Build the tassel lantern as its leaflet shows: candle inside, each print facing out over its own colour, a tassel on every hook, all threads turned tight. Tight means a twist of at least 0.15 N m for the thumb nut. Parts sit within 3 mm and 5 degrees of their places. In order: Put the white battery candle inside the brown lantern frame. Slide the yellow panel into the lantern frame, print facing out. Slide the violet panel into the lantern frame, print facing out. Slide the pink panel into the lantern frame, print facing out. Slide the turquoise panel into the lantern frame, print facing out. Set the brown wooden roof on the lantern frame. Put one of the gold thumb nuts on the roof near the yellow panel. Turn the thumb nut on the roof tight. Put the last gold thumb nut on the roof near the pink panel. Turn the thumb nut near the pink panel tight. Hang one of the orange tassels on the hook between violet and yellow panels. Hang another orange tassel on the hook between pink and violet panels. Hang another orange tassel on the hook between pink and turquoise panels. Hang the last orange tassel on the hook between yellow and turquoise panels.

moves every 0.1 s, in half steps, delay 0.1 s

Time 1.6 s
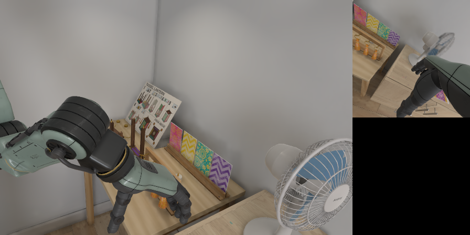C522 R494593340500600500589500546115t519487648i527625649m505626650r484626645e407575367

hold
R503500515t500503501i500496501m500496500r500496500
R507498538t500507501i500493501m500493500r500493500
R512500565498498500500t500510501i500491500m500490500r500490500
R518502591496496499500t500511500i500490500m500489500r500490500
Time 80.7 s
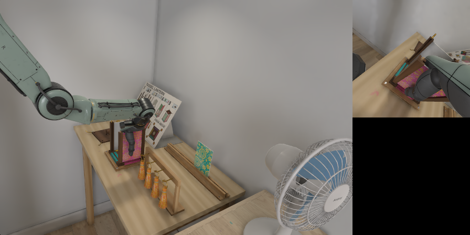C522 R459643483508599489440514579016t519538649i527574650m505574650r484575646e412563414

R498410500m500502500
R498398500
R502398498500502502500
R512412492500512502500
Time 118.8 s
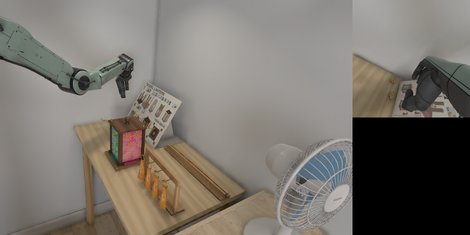C522 R431609579510599508464497593021t522527629i523582631m508552590r486548580e407559469

R526504525t500501500i500501500
R512502514i500501500
R503498505502500498500t500502500
hold
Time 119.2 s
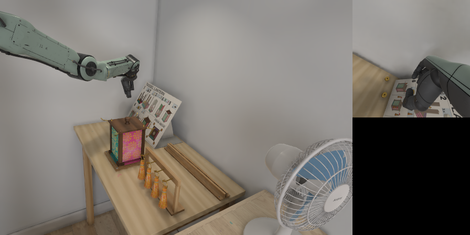C522 R437610585511599508462496592019t522529629i523583630m508552590r486548580e412548475

hold
R498502500
R500510500e500510500
R500520500e500520500
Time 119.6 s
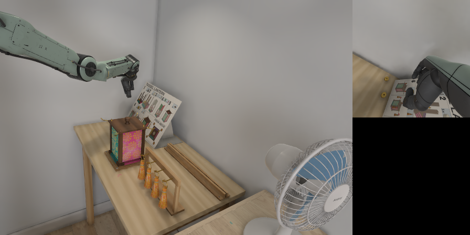C522 R437610585512599509462496592018t522530629i523583630m508552590r486548580e411549475

R500530500e500532500
R500538500e500540500
R500548500e500542500
R500554500e502540500
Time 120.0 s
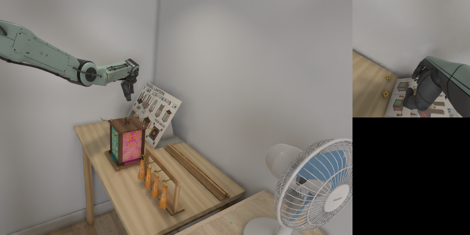C522 R437617585512599509462496592018t522530629i523583630m508552590r486548580e411555475

R500548500e500540500
R500540498e500542498
R500536498e500540498
R500536500e500538500
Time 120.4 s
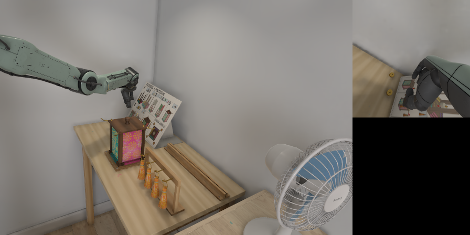C522 R437628585512599509462496592018t522530629i523583630m508552590r486548580e411564475

R500538500e500540500
R500540500e500540500
R500540500e500540500
R500540500e500540500
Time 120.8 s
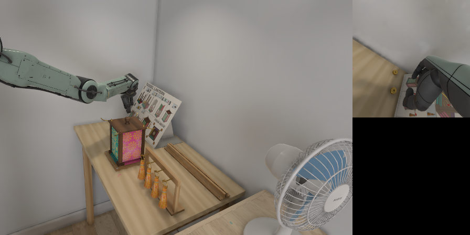C522 R437636585512599509462496592018t522530629i523583630m508552590r486548580e411573475

R500538500e500542500
R500540500e500542500
R500542500e500542500
R500540500e500542500
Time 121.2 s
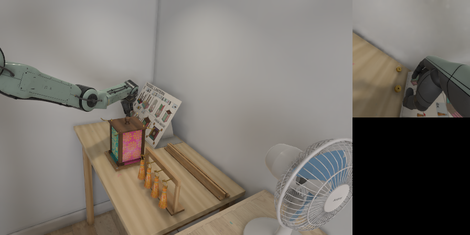C522 R437645585512599509462496592018t522530629i523583630m508552590r486548580e411582475

R500538500e500544498
R500534498e500544498
R500524498e500538498
R500512500e500520500
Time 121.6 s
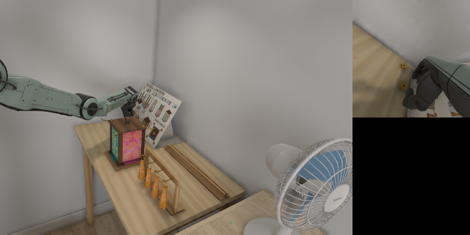C522 R437654585512599509462496592018t522530629i523583630m508552590r486548580e411591475

hold
hold
hold
hold
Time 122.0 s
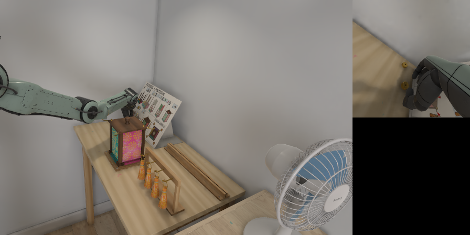C522 R437655585512599509462496592018t522530629i523583630m508552590r486548580e411594475

R500514500
R498528502
R498532502
R500530500
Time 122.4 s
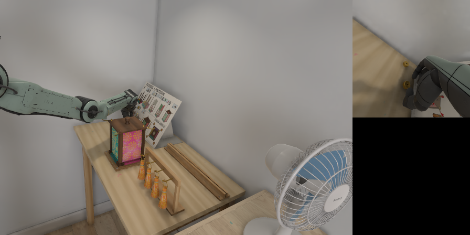C522 R436658585512599509462496592018t522530629i523583630m508552590r486548580e411593475

R500522500
R500514500
R500506500
hold
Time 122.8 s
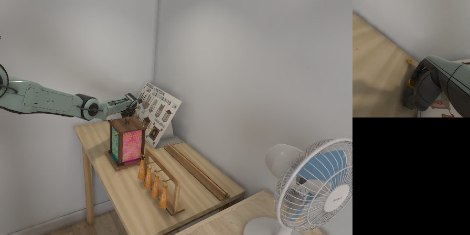C522 R436663585512599509462496592018t522530629i523583630m508552590r486548580e412591476

hold
Rt500503500i500497500
Rt501506500i501493500
Rt500509500i501490500
Rt500499500i500499500
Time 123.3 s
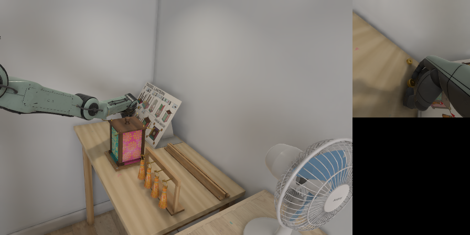C522 R436663585512599509462496592014t522533629i523580630m508552590r486548580e412591476

Rt500500499i500499499m500500498r500500498
Rt500501498i500499498m500500496r500500496
Rt501503499i501497499
R500502500t501503500m500500496r500500496
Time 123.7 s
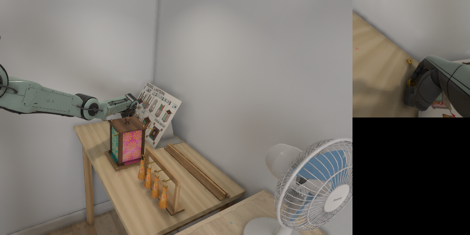C522 R436663585512599509462496592010t522535628i524576629m508552588r486548578e412591476

Ri500497500m500500496r500500497
Rt500503500m500500496r500500497
Rt500503499i500497499m500500496r500501497
R500500500t500504499m500500496r500501497
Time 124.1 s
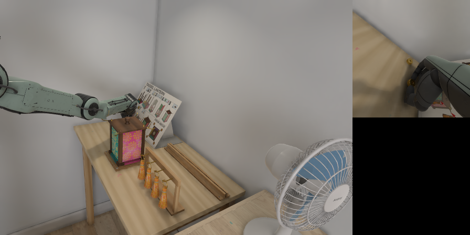C522 R436663585512599509462496592008t522537628i524575630m508552582r486548573e412591476

R500494500i500496499m500500496r500501497e500494498
R500484500t500503500i500497500r500501497e500482500
R500472500t500501500i500498500m500501499r500502498e500470500
R500462500m500501502r500501501e500464500
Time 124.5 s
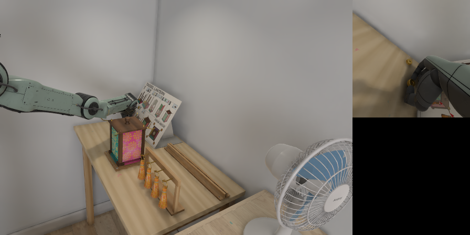C522 R436662585512599509462496592008t522537628i524575630m508552578r486550570e412589476

R500454500m500500503r500500503e500464498
R500450500m500500503r500499503e499468496
R500454498e499468496
R500458500e500462498
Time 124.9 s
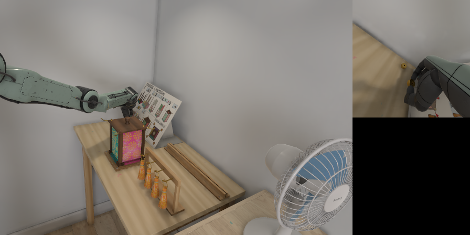C522 R436652585512599509462496592009t522536629i524575630m508553580r486550571e412582476

R500460500e500460500
R500462500e500458500
R500460500e500458500
R500458500m500500501r500500501e500460500
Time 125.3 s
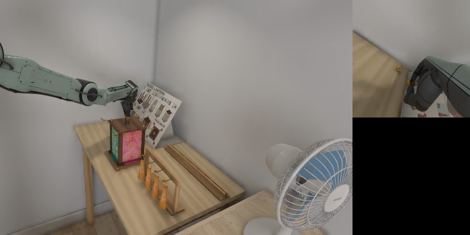C522 R436644585512599509462496592009t522536629i524575630m508553581r486550572e412573476

R500460500e500460500
R500462500e500460500
R500462500e500462500
R500462500e500462498
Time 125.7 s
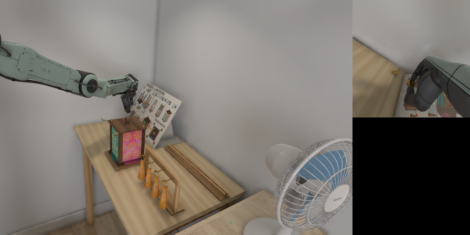C522 R436635585512599509462496592009t522536629i524575630m508553582r486550573e412565476

R498462498e500462498
R500458500e500458500
R500460500e500460500
R500462500e500462500
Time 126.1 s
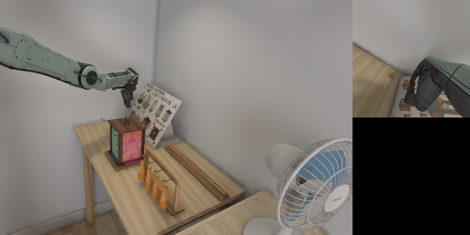C522 R436626585512599509462496592009t522536629i524575630m508553582r486550573e412556476

R500462498e500464498
R500462500e500460500
R500462500e500460500
R500460500e500462500
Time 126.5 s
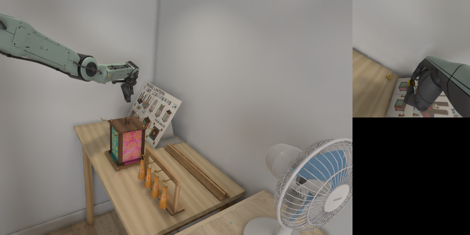C522 R436618585512599509462496592009t522536629i524575630m508553582r486550573e412548476

R500462500e500462498
R500464500e500462500
R500462500e500464498
R500464498e500464498
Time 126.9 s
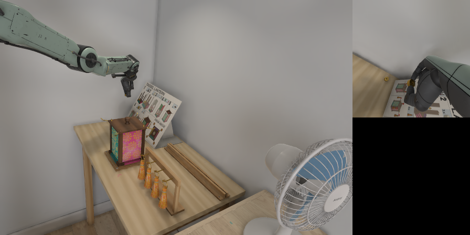C522 R436610585512599509462496592009t522536629i524575630m508553582r486550573e412539476

R500462498e500462498
R500462500e500460500
R500468500e502458502
R498478500e502458502
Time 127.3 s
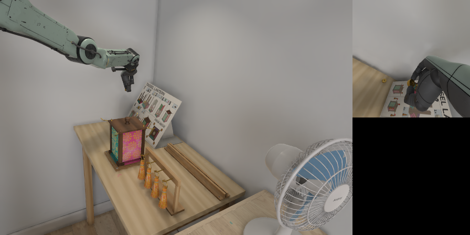C522 R436601585512599509462496592009t522536629i524575630m508553582r486550573e412531476

R500486500e502474502
Re500494500
hold
R500498500
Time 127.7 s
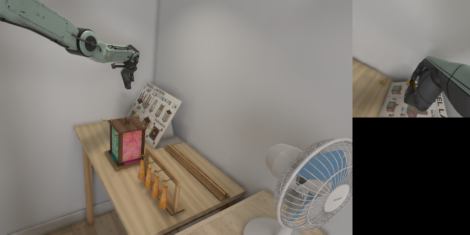C522 R436598585512599509462496592009t522536629i524575630m508553582r486550573e412525476

hold
hold
R497500483500498500500
R496502467500496500500
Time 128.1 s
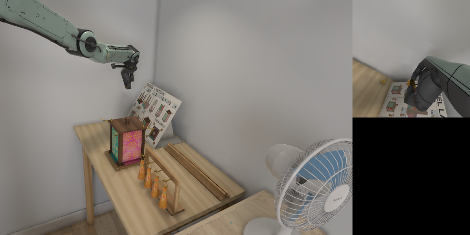C522 R436598585512599509462496592009t522536629i524575630m508553582r486550573e412526476

R496506457502494500500
R495504448502492500500
R493506438500492502500t500503499m500500499r500500499
R492506433498492502500i501497498m500500498r500500498
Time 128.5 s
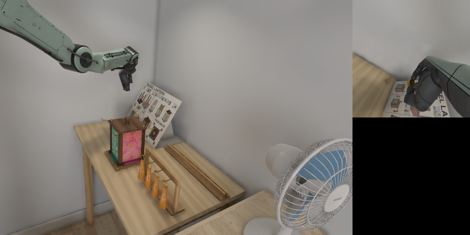C522 R435599576511599511458495590009t522536629i524575630m508553582r486550573e410541467

R492508423498490500500t501504499i501496498m500500497r500501497
R492510409498488500500m500500497r500501497
R493512397498486502500m500501497
R494512391498484502500r500501498
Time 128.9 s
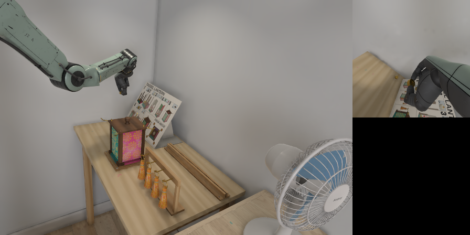C522 R433601559511599511451495587008t522537629i524575630m508553579r486551570e407556453

R498514388498482502500m500501498
R500516390498480502500
R502518391498480502500
R506518389498480502500
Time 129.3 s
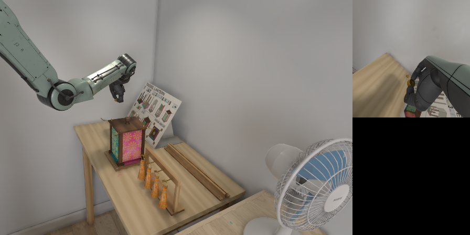C522 R433604535509599513440495580009t523537629i524575630m508554576r486552568e404567437

R514518393498478500500
R519518398498476500500
R519516416498478502500
R519514440498484502500
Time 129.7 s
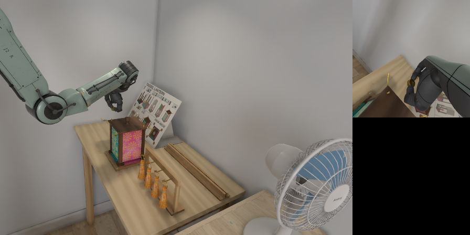C522 R435607512508599515428495569009t523537629i524575630m508554576r486552568e402573424

R514508468498490502500
hold
R500500498t500504498
R500500500498500500500t500502499i500498500m500499502r500499501
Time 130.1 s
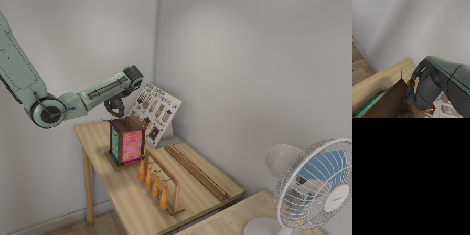C522 R438609504505599515423495563009t523537629i524575630m508554576r486552568e402574421

R500500500m500499503r500499503
R497504495m500499504r500498504
R488512488m500499504
R486516485
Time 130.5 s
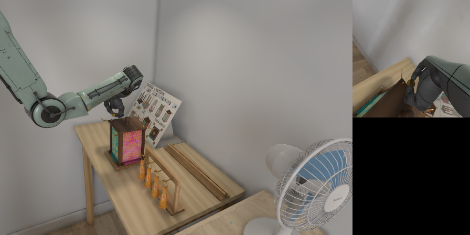C522 R437610503505599514423495563008t522537629i524575631m508553579r486551571e402574421

R490516488
R495512495
R498510500
R500510500
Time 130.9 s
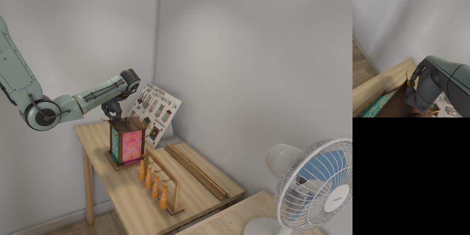C522 R435613501506599514423495563008t522537629i524575631m508552582r486550572e400575418

R500510500
hold
hold
Rt499501500i500498499r500500501
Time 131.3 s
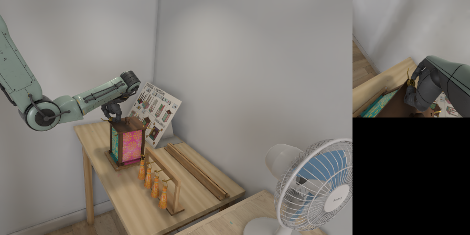C522 R435615501506599514423495563008t522537628i524575631m508552582r486550572e399575418

R500502500t500501500i500499500r500500501
Rt500499500i500501500r500500499
Rr500500499
Rt500499500i500501500
Rt501498500i500501500
Rt501496500i500504500
Rt500495500i499506500m500500503r500499503
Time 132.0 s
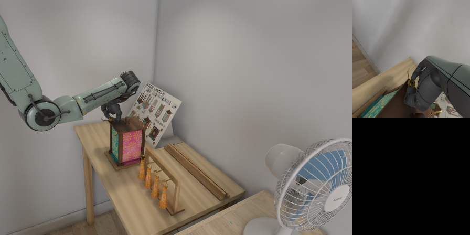C522 R435615501505599514423495563010t522535628i524576631m508553582r486550572e399575418

Rt499497500m500500505r500499505
Rt500499500m500500506r500499506
Rm500500505r500500505
hold
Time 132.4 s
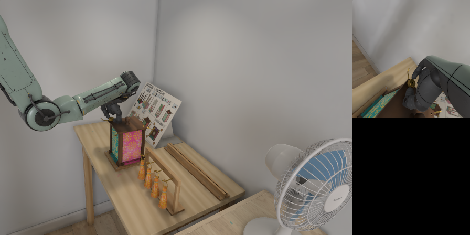C522 R435615501505599514423495563018t522531628i523582631m508552586r486548576e399575418

Ri500499500
hold
hold
R500498500495500503500
R500496500490500508500
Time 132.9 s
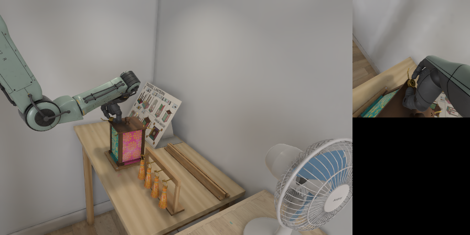C522 R435615501506599514423495563017t523531628i523582631m508552589r486549579e399575418

R502494500486500510500
R502494500486500510500
R500500500490500508500
R500506500495500505500
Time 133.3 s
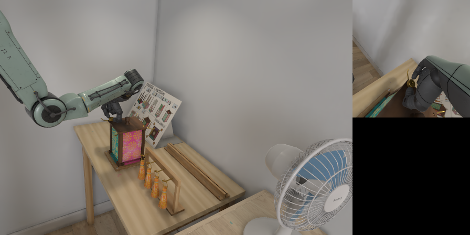C522 R435614501499600505423496564017t523531628i523582631m508552589r486549579e403573422

hold
hold
hold
Rt500503500i501496500
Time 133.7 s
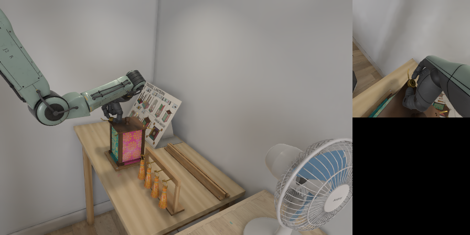C522 R435615501497600503423496564017t523531628i523582631m508552589r486549579e404572423

Rt500507500i501493500
Rt500510500i501495500
Ri500495500
Rt500497500i500499499
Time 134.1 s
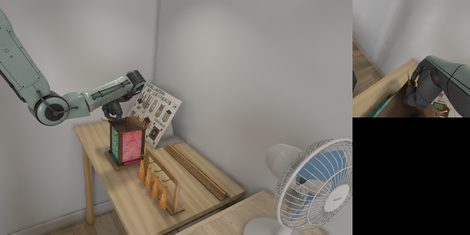C522 R435615501497600503423496564008t522537629i524576631m508552589r486549579e404572423

Rt500497499i500497498m500500499r500500499
Rt500499498i501495497m500500496r500500496
Rt500502498
Rt500500499i500498499m500500496r500500496
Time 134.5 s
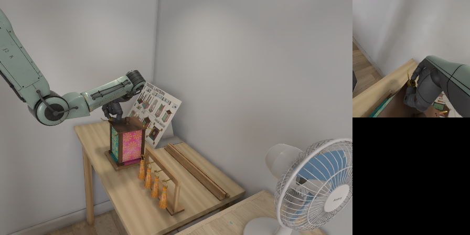C522 R435615501497600503423496564009t522535628i524574630m508552587r486549577e404572423

Rt500501500i500498500m500500496r500500497
Ri500497500m500500496r500501497
hold
hold
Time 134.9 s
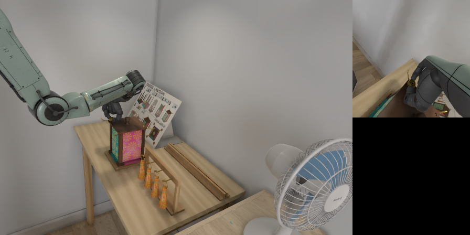C522 R435615501497600503423496564008t522536628i524574631m508552582r486549573e404572423

R500500498500530500500
R502500498500558500500
R501500496500568500500
R501500496502570500500i501496498m500501499r500501499
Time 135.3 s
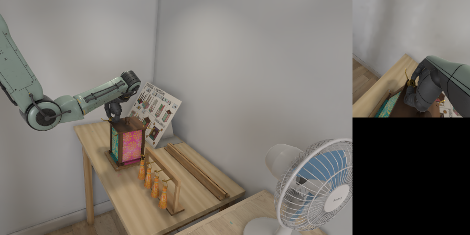C522 R435615501498600503443496582008t522536628i524574631m508552581r486550572e400575418

R501500496502570498500t500502499m500501498r500501498
R501500496500570498500i501495498m500501497r500501497
R500500498500568500500t501503499i501495498m500500497r500501497
R498500498502568500500i501494498m500501497
